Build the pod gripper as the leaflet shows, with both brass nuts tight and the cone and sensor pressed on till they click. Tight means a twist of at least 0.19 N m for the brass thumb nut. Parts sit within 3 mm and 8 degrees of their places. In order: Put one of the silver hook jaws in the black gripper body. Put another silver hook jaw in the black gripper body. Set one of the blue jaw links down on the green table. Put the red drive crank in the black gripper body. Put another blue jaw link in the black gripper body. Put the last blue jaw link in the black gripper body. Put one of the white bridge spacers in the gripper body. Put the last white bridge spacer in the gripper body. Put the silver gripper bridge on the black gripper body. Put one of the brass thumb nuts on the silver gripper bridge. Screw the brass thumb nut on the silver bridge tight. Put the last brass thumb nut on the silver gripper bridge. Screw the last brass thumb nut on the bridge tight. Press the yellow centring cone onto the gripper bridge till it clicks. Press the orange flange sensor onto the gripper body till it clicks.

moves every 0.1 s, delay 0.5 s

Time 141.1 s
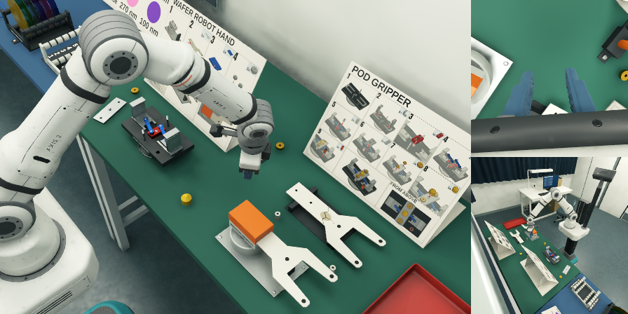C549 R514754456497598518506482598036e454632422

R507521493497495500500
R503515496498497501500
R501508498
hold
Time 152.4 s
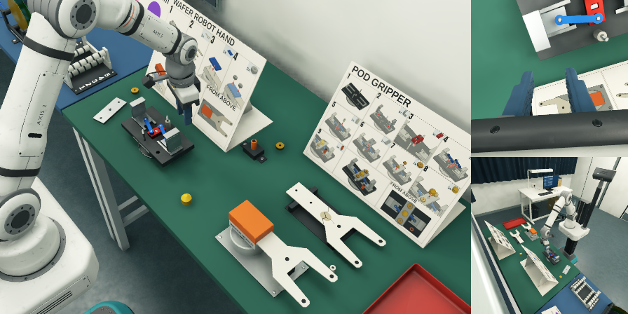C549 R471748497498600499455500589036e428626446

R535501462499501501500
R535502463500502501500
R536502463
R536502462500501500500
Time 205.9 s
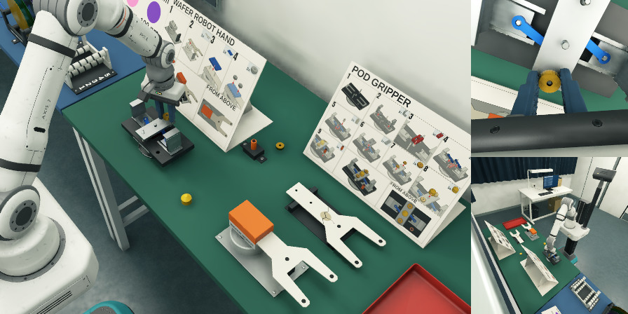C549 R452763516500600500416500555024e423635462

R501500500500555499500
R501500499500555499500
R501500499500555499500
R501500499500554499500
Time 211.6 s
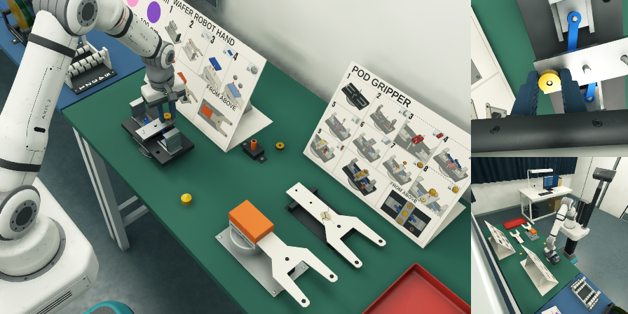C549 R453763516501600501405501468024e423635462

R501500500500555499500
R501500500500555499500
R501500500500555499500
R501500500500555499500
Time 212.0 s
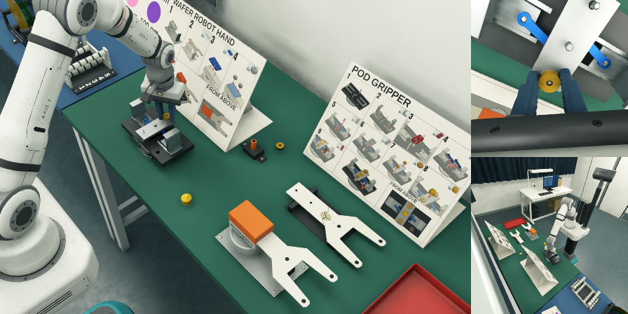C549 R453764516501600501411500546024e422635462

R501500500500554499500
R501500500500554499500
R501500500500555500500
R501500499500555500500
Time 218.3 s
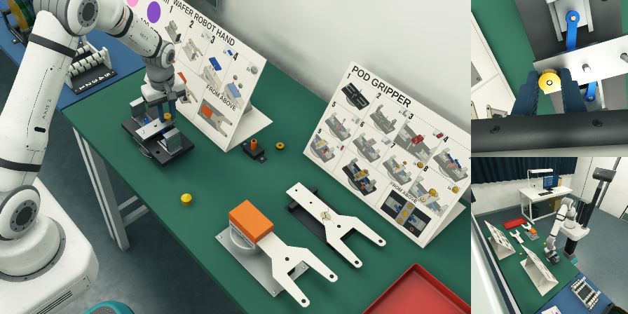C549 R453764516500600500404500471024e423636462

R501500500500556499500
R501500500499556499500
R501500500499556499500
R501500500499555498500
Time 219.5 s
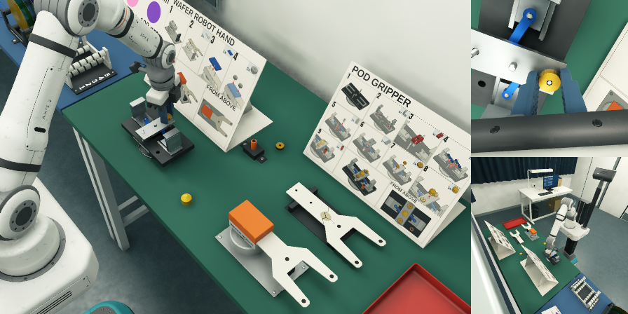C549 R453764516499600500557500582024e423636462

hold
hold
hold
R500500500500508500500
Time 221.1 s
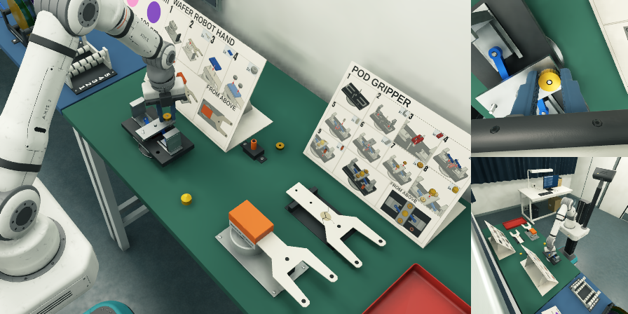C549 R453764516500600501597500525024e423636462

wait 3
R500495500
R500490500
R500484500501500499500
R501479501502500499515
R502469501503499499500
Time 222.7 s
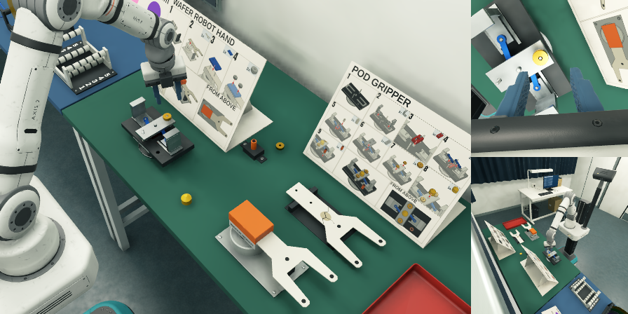C549 R459741516504600507596495526046e419624450

R552499491500504499500
R553502491500504499500
R553505491500504499500
R552508490500503499500
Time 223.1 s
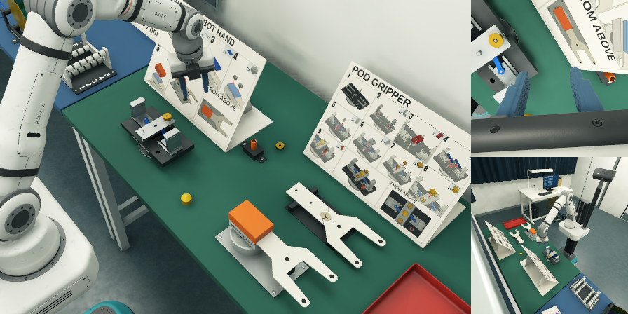C549 R481735512505600507598493521046e428626447

R551511491500502499500
R550514491500502499500
R548518491
R543523492499501500500
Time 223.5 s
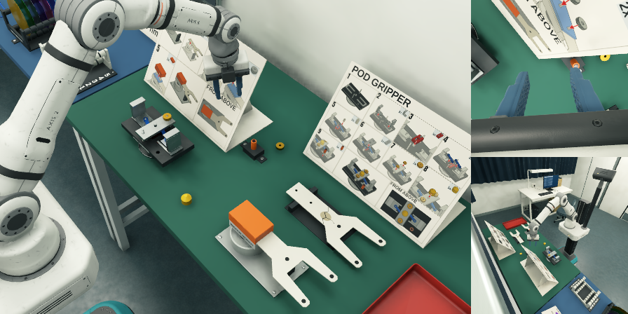C549 R503735508506600507599493515046e440634447

R537528493
R528534495498499501500
R519538496498498502500
R509542497498498503500
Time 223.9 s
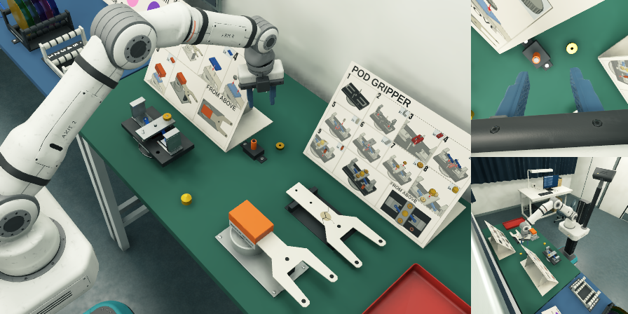C549 R525741504507600506599492512046e453647448

R502542499498498503500
R497537503498499502500
R493528506498500502500
R491517509499500501500
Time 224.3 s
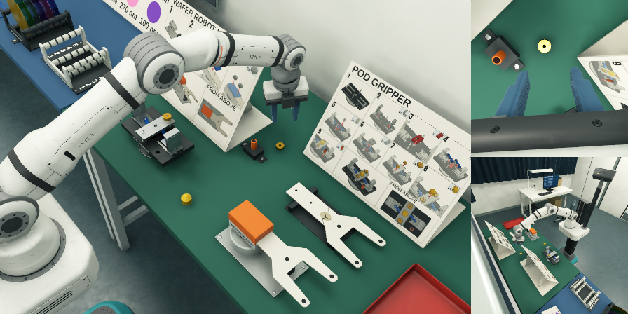C549 R537755501505600503599495513046e463664450

R492508509
R495502505
R498501501
R500500500
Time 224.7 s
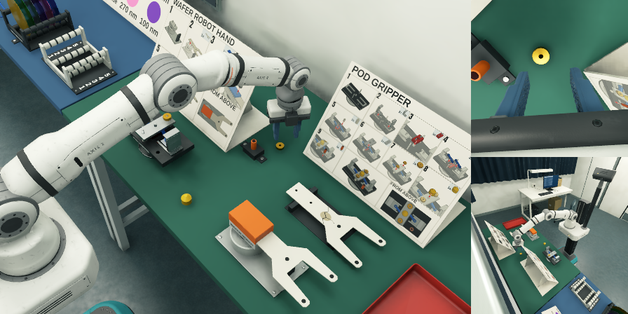C549 R537771502500600500599500515046e466677453

hold
R500500500
R500504498
R500509496
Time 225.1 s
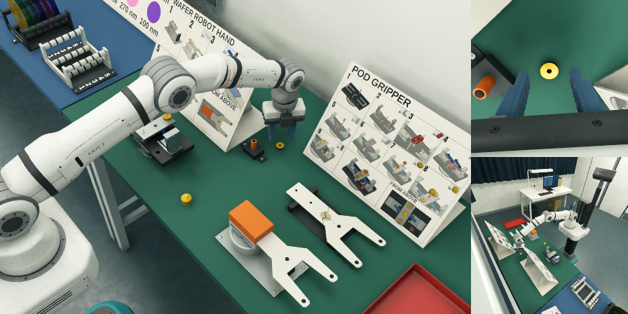C549 R535773505500600500599500515046e465678454

R500515495
R500517497
R500515499
R500510500
R500506499
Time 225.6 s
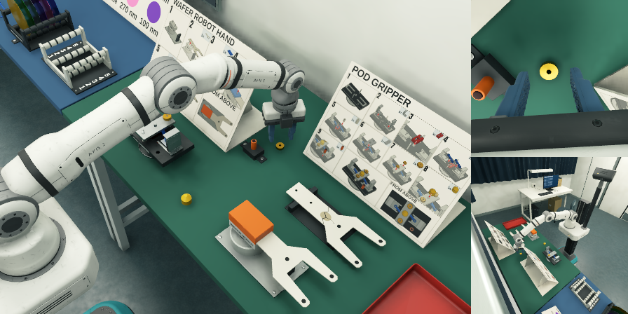C549 R535775504500600500599500515046e466679454

R500504499
hold
hold
R500499500500500500460
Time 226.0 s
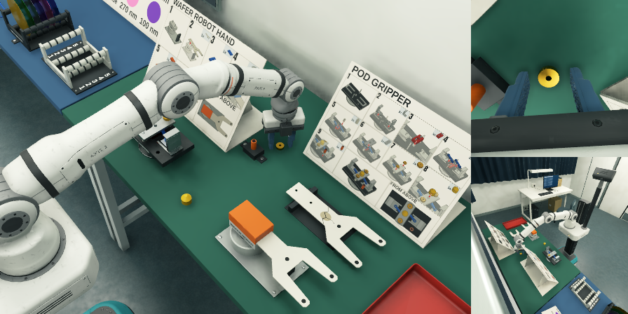C549 R535781503500600500599500515046e467683455

R500499500500500500460
R500500500500500500460
R499500500500500500463
hold
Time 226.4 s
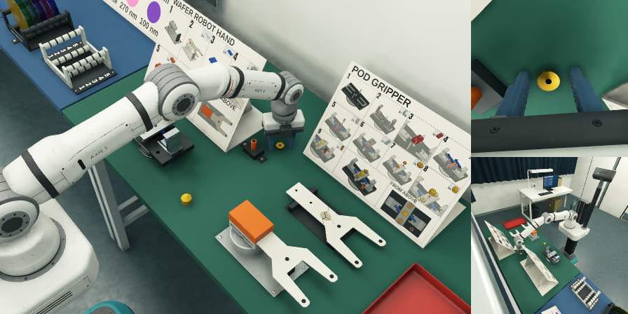C549 R535783503500600500599500515046e467683455

R500499500
hold
hold
hold
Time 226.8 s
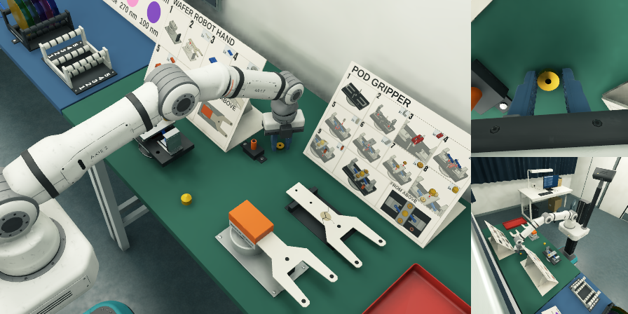C549 R535783503500600500599500515024e467683455

R500491500
R501482500
R504474495
R507471490
R510464489501501498500
R509457491502501497500
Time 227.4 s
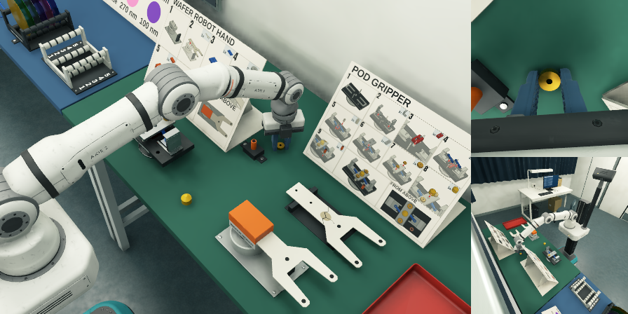C549 R535782503500600500599500515024e467683455

R502452494503502496500
R494452496503502496500
R480456497502501497500
R468463499501500498500
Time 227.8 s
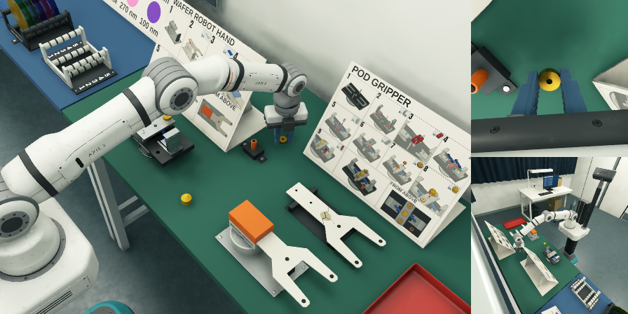C549 R537771501501600500599499515024e466674452

R458471500
R453478501500499501500
R451483501500497502500
R450487502499497502500
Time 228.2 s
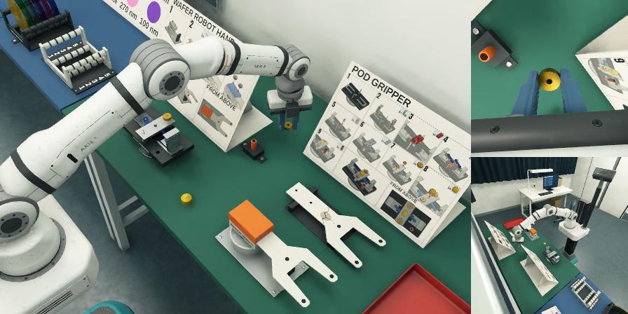C549 R537751498507600505599493512024e460656447

R449490502499496501500
R449492502499496501500
R448493502499496502500
R448495502500495502500
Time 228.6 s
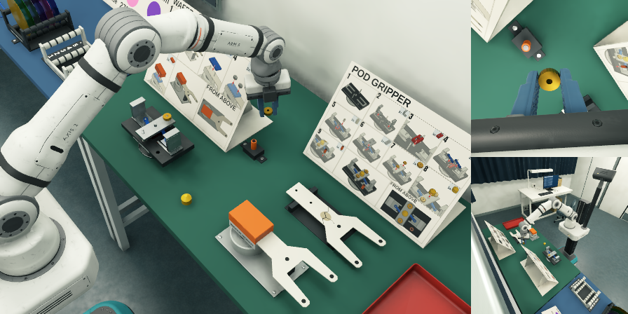C549 R519740499507600506599492514024e447638444

R449497502500494501500
R449498502499494501500
R449499503499494501500
R448501503500493501500
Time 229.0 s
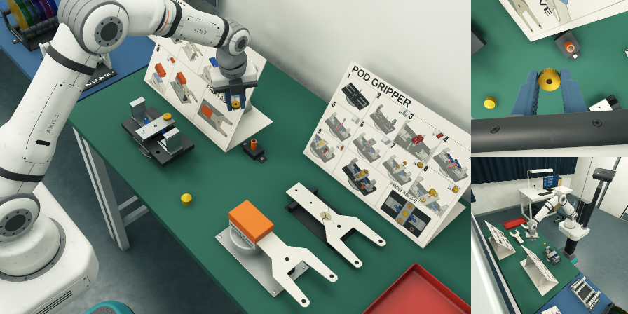C549 R497736500506600505598493519024e434627443

R448503503500493501500
R449505502500493501500
R450508503500493501500
R452513503499493501500
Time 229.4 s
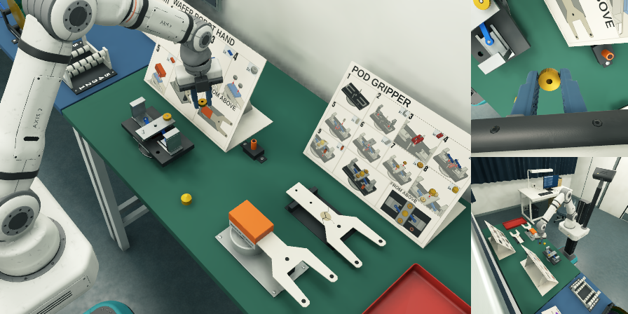C549 R475735501504600505596495527024e423620441

R460524502498495501500
R471533501498497502500
R485536500498499502500
R495532499498500502500
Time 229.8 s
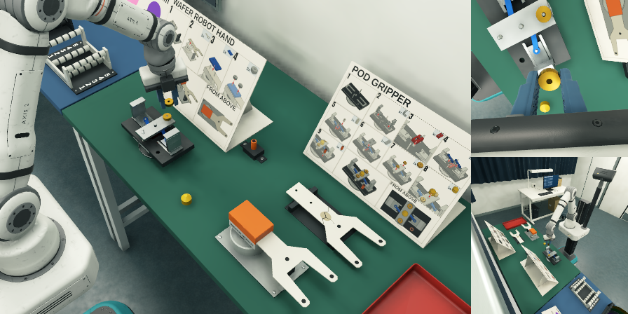C549 R453737502503600505593495537024e413616441

R499524499
R500515499
R500507499
hold
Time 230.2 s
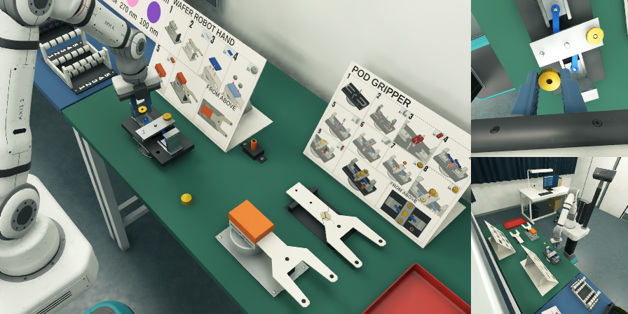C549 R437748503501600502590498544024e411620448

hold
R500500500
R500501500
R500503500
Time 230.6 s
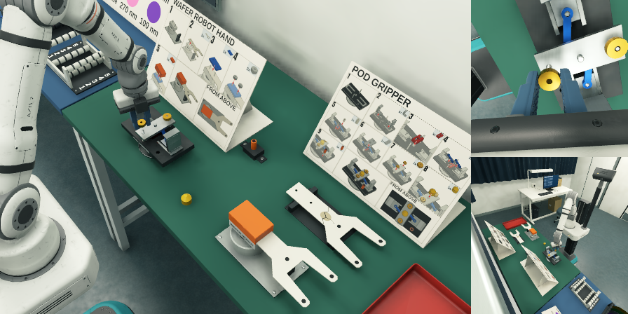C549 R437758503500600501590500543024e413624453

R500504500
R500504500501500499500
R499503500
R499502500
R500502500
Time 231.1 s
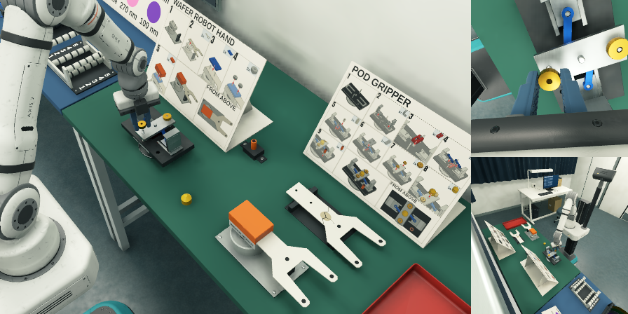C549 R437758503500600501590500543024e413624453

hold
R500501500
R500502500
R500503500
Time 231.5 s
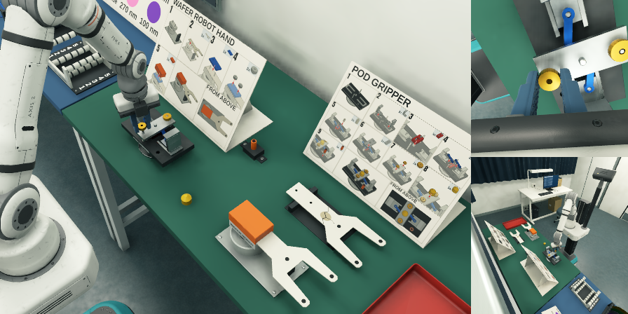C549 R436760503501600502590499543024e414625454

R500503500
R500503500
R500503500
R500503500
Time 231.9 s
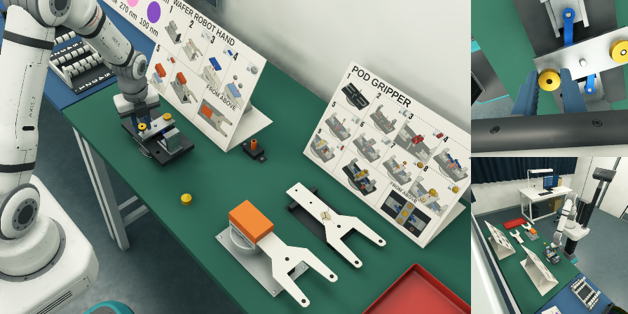C549 R437761503501600502590499543024e414625455

R500502500
hold
hold
R500500501500500500510
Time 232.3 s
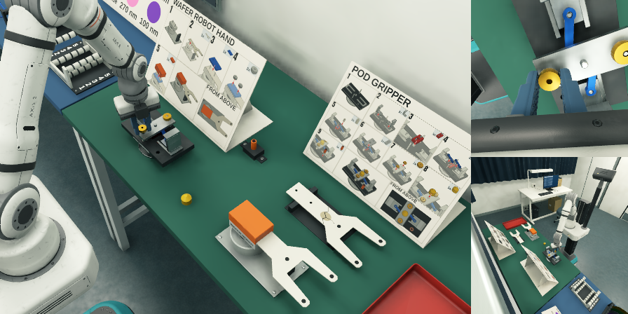C549 R437762503501600502590499543024e414626455

R500500501500500500508
hold
hold
R499500499500496500500
R499500499500478500500
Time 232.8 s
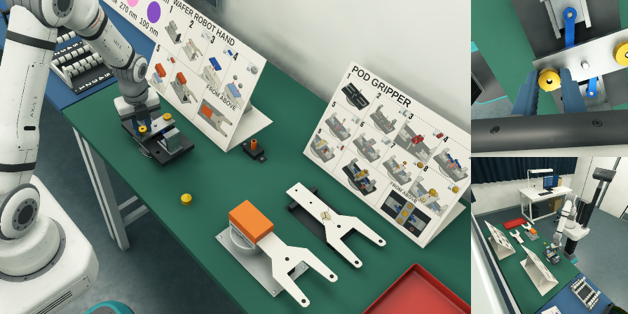C549 R437763503501600502590499543024e414626456

R500500500500459500500
R500499500500449500500
R500500500500447501500
R500500500500447501500
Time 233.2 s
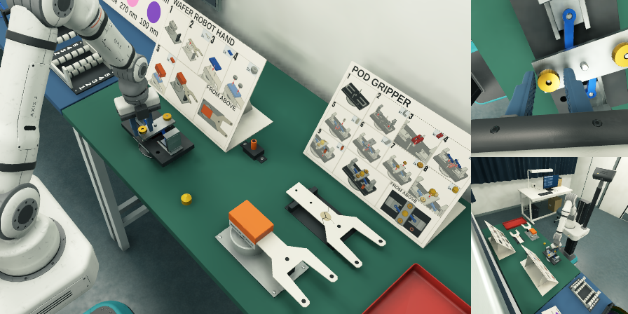C549 R437763503501600502590499544032e414627456

R500500500500447500500
R500499499500447500500
R500499499500447500500
R500500500500447500500
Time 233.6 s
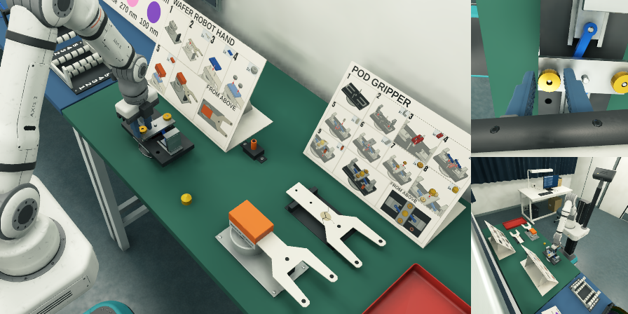C549 R436763503501600502549498587032e414627456

R500500500500446500500
R500500500500447500500
R500500500500447500500
R500500500500447500500
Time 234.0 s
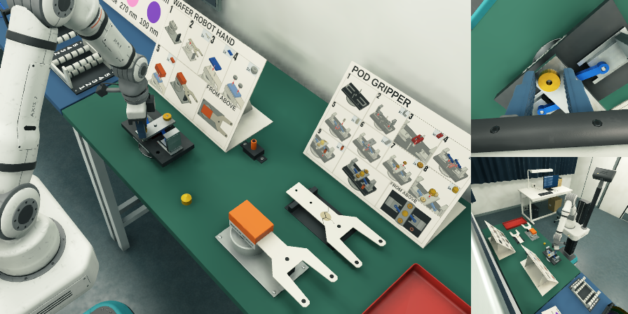C549 R436763503500600501474499596032e415627456

R500500500500447500500
R500500500500447500500
R500500500500447500500
R500500500500447500500
